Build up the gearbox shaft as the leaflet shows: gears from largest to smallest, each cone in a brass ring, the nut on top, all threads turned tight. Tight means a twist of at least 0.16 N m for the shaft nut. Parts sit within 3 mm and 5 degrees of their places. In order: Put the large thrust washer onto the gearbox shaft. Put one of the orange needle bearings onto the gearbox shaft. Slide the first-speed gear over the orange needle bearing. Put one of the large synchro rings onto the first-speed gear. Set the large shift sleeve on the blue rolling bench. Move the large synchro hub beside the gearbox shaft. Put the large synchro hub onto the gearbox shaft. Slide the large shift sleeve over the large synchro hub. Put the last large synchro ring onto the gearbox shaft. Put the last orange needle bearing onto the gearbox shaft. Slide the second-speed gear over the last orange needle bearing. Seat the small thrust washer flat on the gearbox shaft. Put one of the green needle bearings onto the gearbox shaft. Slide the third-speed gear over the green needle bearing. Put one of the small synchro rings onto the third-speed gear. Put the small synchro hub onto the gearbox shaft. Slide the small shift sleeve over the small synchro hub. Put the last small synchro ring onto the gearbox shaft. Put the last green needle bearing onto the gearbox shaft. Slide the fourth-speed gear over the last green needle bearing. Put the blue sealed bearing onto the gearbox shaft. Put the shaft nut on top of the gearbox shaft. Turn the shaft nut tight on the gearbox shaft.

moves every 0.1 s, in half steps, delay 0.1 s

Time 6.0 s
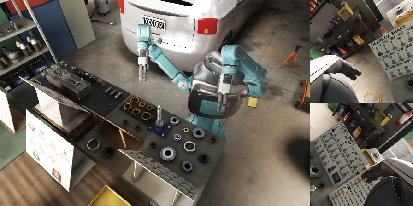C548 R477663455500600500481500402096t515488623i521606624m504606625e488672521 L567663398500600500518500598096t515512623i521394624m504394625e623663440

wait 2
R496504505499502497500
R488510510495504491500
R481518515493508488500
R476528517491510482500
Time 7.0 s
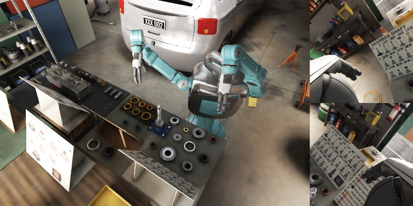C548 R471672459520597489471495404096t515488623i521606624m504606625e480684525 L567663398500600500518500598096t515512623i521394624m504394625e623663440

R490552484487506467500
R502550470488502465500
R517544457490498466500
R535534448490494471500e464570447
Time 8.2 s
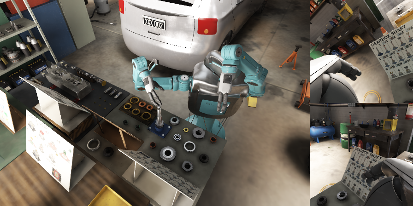C548 R502687427561579489485498401096t515488623i521606624m504606625e464714488 L567663398500600500518500598096t515512623i521394624m504394625e623663440

R561518452505486513500e508482453
R551514465504490511500e508486461
R540512473503492508500e507490468
R527508482501496507500e505492480
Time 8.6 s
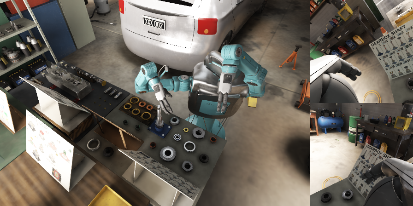C548 R512691419554584497493500400096t515488623i521606624m504606625e466711479 L567663398500600500518500598096t515512623i521394624m504394625e623663440

R512502493
hold
hold
hold
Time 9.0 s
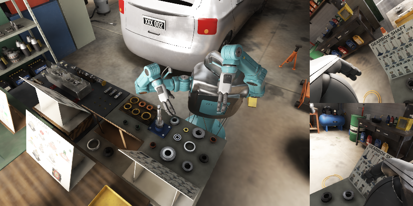C548 R514691418553585497494500400096t515488623i521606624m504606625e467710478 L567663398500600500518500598096t515512623i521394624m504394625e623663440

hold
R500500500
L501500498
L506498492501502503500
R500500500500498500500 L516498481504506506500
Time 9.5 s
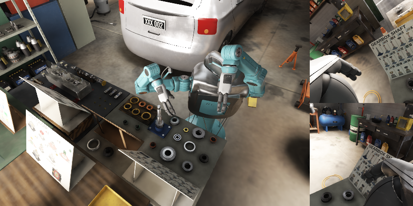C548 R514691418553585497494500400096t515488623i521606624m504606625e467710478 L567663398500600500519500598096t515512623i521394624m504394625e623663440

L525496472505510512500
L536498464508512515500
L546500460509514518500
L555504456508514520500e593514443
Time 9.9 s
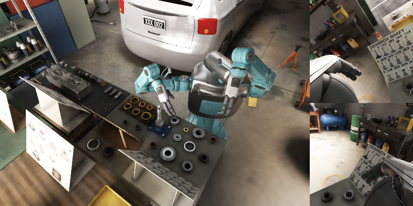C548 R514691418553585497495500400096t515488623i521606624m504606625e467711478 L573662392491600505526498597096t515512623i521394624m504394625e632663433

L564510456509514522500e603520444
L573516460508514524500e611530443
L578522465508514524500e614542449
L580526473509512522500e611546461
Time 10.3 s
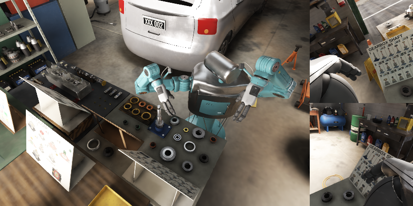C548 R514691418553585497495500400096t515488623i521606624m504606625e467711478 L586665384476596511536498593096t515512623i521394624m504394625e653667421

L579532481507508521500e606550470
L572534489506506519500e597554479
L565534494505506516500e586550489
L556530499505504513500e574540499
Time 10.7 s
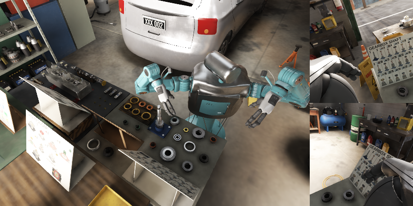C548 R514691418553585497495500400096t515488623i521606624m504606625e467711478 L601671381463591517542499591096t515512623i521394624m504394625e675677414

L545526504505502509500
L531520504504502506500
L515512501
hold
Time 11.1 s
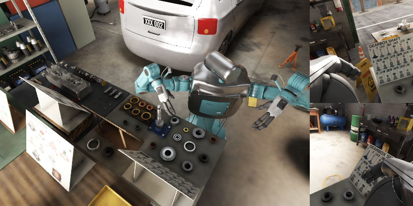C548 R514691418553585497495500400096t515488623i521606624m504606625e467710478 L609676382458588520543500590096t515512623i521394624m504394625e688685414

hold
L500500500
R502496501 L502496501
R501488503e502494496 L501488503e495496497
R501478503e504484497 L500476504e489492495
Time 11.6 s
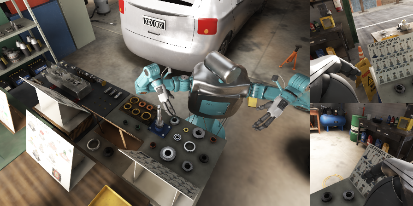C548 R514691418553585497495500400096t515488623i521606624m504606625e467710478 L610676382458588520543500590096t515512623i521394624m504394625e688685414

R500468504e504474500 L500466504e487482498
R501460503498500499500e506466501 L501460503e487472503
R500452500e509458500 L501452503498500499500e486462506
R499442502e511450496 L499442502e482456509
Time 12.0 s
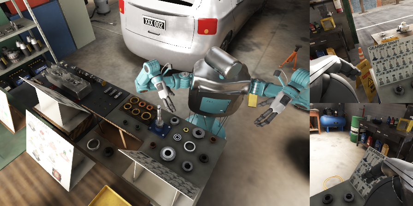C548 R514684418553585497495500400096t515488623i521606624m504606625e468705477 L610669383458588520543500590096t515512623i521394624m504394625e686681414

R501438503e512446493 L499440502e479452510
R502448501e511450496 L500448500e484456510
R500456500e508456502 L500454500e490460511
R500456500e509456504 L500456500e492460512
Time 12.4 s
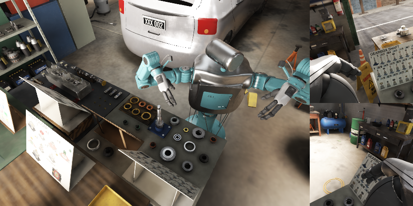C548 R514671419553585497495499400096t515488623i521606624m504606625e471693477 L610656383458589520543501590096t515512623i521394624m504394625e681670417

R500450500e510452503 L500450500e489456513
R500452500e510452503 L500452500e489456513
R500456500e508456506 L501456498e492458512
R501458498e508456506 L498458499e491460509
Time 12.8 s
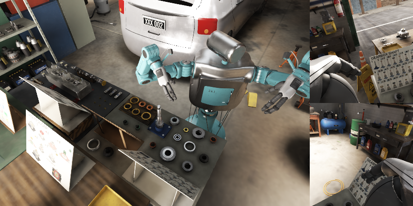C548 R514663419553585497495499400096t515488623i521606624m504606625e472685477 L610647383458589519543501590096t515512623i521394624m504394625e680663418

R499452497e510452503 L498452499e488456512
R500452500e510452503 L501452498e488454512
R500454500e508454502 L501454498e490456511
R498458499e507456504 L501458498e493458510
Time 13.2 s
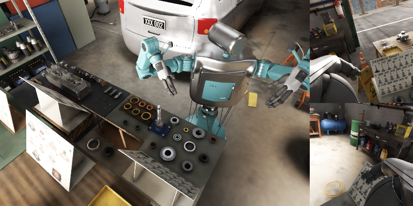C548 R514653419553585497495499400096t515488623i521606624m504606625e474675478 L610638383458589520543501590096t515512623i521394624m504394625e677653421

R499456497e507454504 L498456499e491456509
R501454498e508452502 L498454499e488454510
R501452498e509452500 L498452499e487454509
R498454499e508454502 L501456498502500501500e488456510
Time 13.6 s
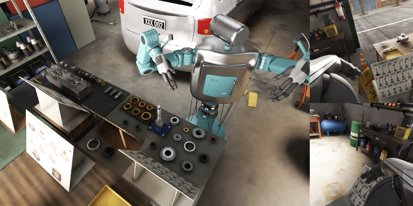C548 R514642418553585497495499400096t515488623i521606624m504606625e476663478 L610627383458589520544501590096t515512623i521394624m504394625e674642423

R499460497e509458500 L499462497e489462508
R501464498e507462499 L499464497e490464506
R501468498e505464503 L499468497e491468505
R498476499502502501500e505472503 L501476498e493478501
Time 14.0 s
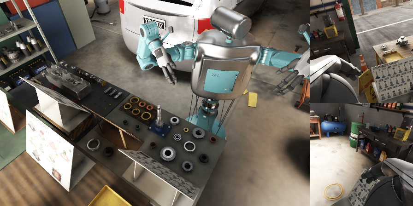C548 R514635418553585497495499400096t515488623i521606624m504606625e478657479 L610620382458588520544500590096t515512623i521394624m504394625e672635425

R499486497 L499488497e492490498
R501496498 L499496497e490500497
Le495500497
hold
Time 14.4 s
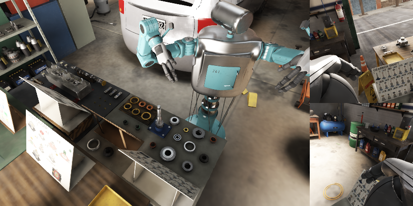C548 R514632418553585497494500400096t515488623i521606624m504606625e478654479 L610617382458588520544500590096t515512623i521394624m504394625e671633424

hold
hold
hold
B501495493
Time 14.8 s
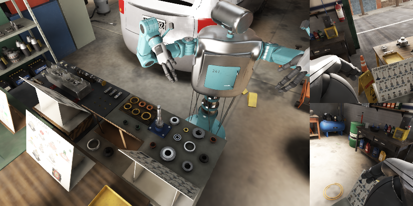C548 R514632418553585497494500400096t515488623i521606624m504606625e478653479 L610617382458588520544500590096t515512623i521394624m504394625e671633424

R500500500 B503484480
B505470464
B507458449
B508449439
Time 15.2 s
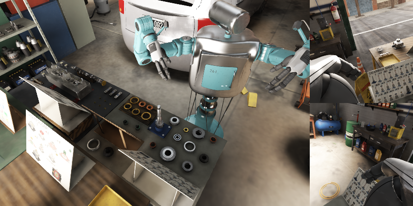C548 R503632423552585494488500401096t515488623i521606624m504606625e470653486 L597617382458588523549500587096t515512623i521394624m504394625e659633421

B508445433
B508444432
B508446435
B507453442
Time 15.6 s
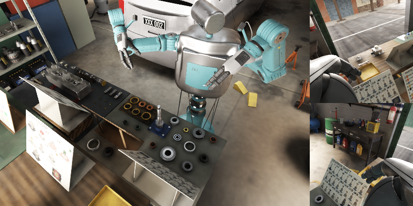C548 R462632447550585484469500405096t515488623i521606624m504606625e442653515 L545617388464588530565500576096t515512623i521394624m504394625e615633414

B506462453
B504474468
B502488484
hold
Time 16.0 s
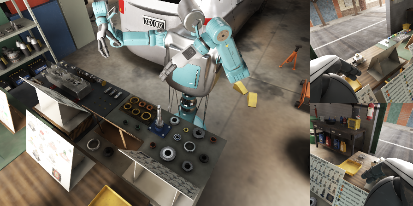C548 R433632471548585476455500411096t515488623i521606624m504606625e425654542 L507617401470588535576500565096t515512623i521394624m504394625e580633415

hold
hold
hold
hold
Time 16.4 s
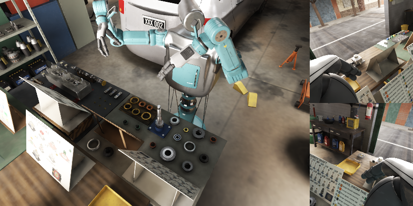C548 R435632470547585476455500411096t515488623i521606624m504606625e426653541 L509617399469588535576500566096t515512623i521394624m504394625e581633415

hold
hold
hold
Ri499500500m500490500
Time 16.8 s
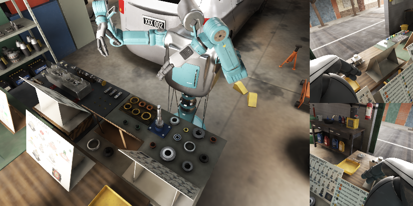C548 R435632471547585476455500411096t515488623i521606624m504606625e426653541 L508617400469588535576500565096t515512623i521394624m504394625e581633415

Ri497500500m500466493
Ri495500500m501446471
Ri495500500m502453457
Rm502475463
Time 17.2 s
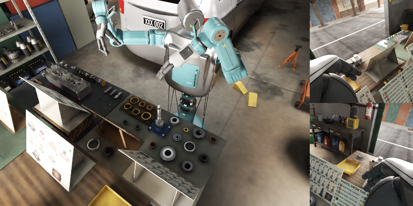C548 R434632471547585476455500411084t515488623i518605624m504568615e426653541 L508617400469588535576500565096t515512623i521394624m504394625e581633415

hold
Rm500498493
Rm500500495
hold
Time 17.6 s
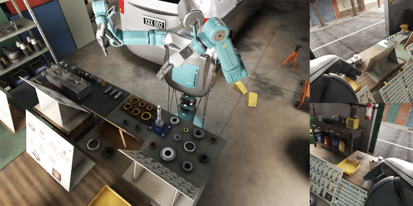C548 R434632471547585476455500411072t515488623i515605624m506543578e426653541 L508617400469588535576500565096t515512623i521394624m504394625e581633415

hold
hold
R502504501i500498501
R505526507t500506502i500488502
R509554513499498497500t500511501i500484501
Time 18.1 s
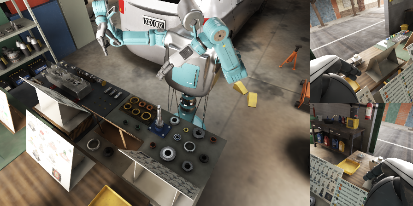C548 R435633471547585476455500411071t515488623i515604624m506544575e425655543 L508617400469588535576500565096t515512623i521394624m504394625e581633415

R514582522t500511501i500487500
R516598526499496497500t500511500i500490500
R520606528499496497500t500511500i500494500
R520606528498496495500t500511500i500495500
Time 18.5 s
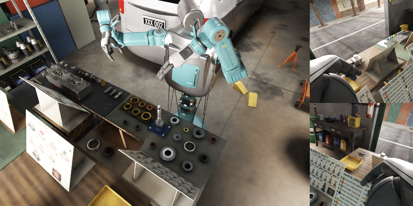C548 R437647475549584476456500410050t515501625i515587625m506544575e425664553 L508617400469588535576500565096t515512623i521394624m504394625e581633415

R519606529t500509500i501490499m500500498
R519608529499496497500t500499500i500498500m500500499e536474622
R522608528499496497500t500499500i500499500e546414625
R523608527500496496500t500501500i500503501m500500501e548384602
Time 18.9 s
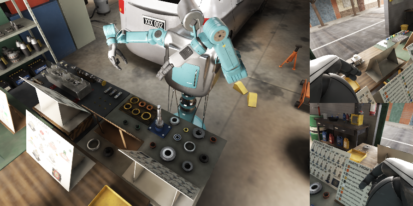C548 R442672481551583477459500409037t515510625i516579625m506544574e433662583 L508617400469588535576500565096t515512623i521394624m504394625e581633415

R520608528498496495500i500502500
R515608528
R515608529499498497500
R517608529499498497500
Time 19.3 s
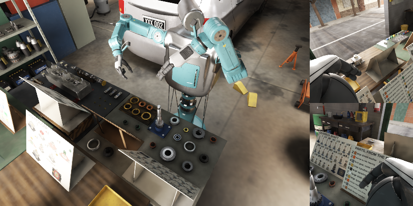C548 R446692486554581477461500408037t515511625i515581625m506544574e438648591 L508617400469588535576500565096t515512623i521394624m504394625e581633415

R519608529497498496500
R520608528497498496500
R520606528499496497500
R518608527499496497500
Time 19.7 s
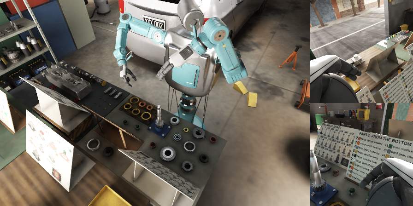C548 R450714492556579477463500407037t515511625i515582625m506544574e438650592 L508617400469588535576500565096t515512623i521394624m504394625e581633415

R517608529499496497500
R519608529
R519606529501496498500
R518602527499496497500
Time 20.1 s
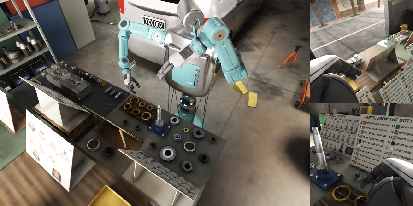C548 R454737498559578478465500406037t515511625i515582625m506544574e436659590 L508617400469588535576500565096t515512623i521394624m504394625e581633415

R513574520
R509546513
R506530510e505524503 Le500502500
R505526509e508528506
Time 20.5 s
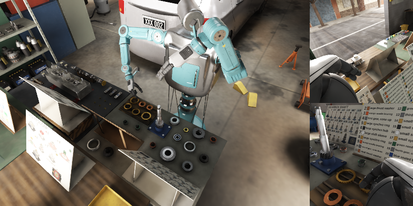C548 R457752502560577479466500406037t515511625i515582625m506544574e435668587 L508617400469588535576500565096t515512623i521394624m504394625e581633415

R503516508498500499500
R500508504
hold
hold
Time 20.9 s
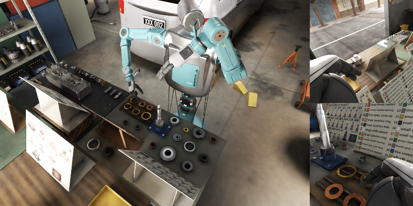C548 R457756503561577478467500406037t515511625i515582625m506544574e436671588 L508617400469588535576500565096t515512623i521394624m504394625e581633415

hold
hold
Li501500500
Li502500500m501500500
Lm502500500
Li502500500
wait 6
Re505506507
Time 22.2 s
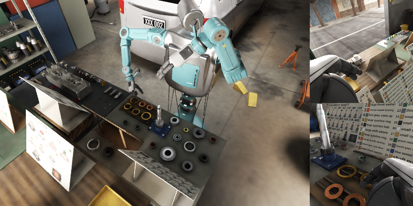C548 R457756503561577478467500406037t515511625i515582625m506544574e436671588 L508617400469588535576500565096t515512623i524395624m506394625e581633415

hold
Re509514509
Re510514512
Re513514515
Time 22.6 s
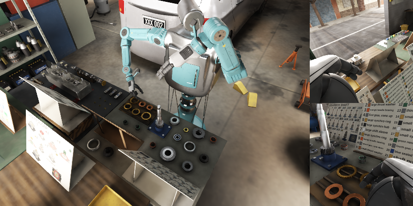C548 R457756503560577478467500406037t515511625i515582625m506544574e437673590 L508617400469588535576500565096t515512623i524395624m506394625e581633415

Re511514510
Re513518511
R501500498e515520514
Re517522515
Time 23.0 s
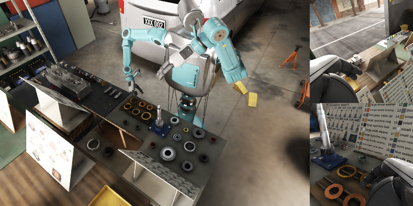C548 R457756503561577478467500406037t515511625i515582625m506544574e440676592 L508617400469588535576500565096t515512623i524395624m506394625e581633415

R503504495502500501500e513522509 Lt500497501i500507501m500504500
R507518481505500509500e495516487 Lt500491501i500512501m500509500
R510530467507500517500e485520468 Lt500489501i500514500m500512500
R508538461506500519500 Lt500489500i500511500m500512500
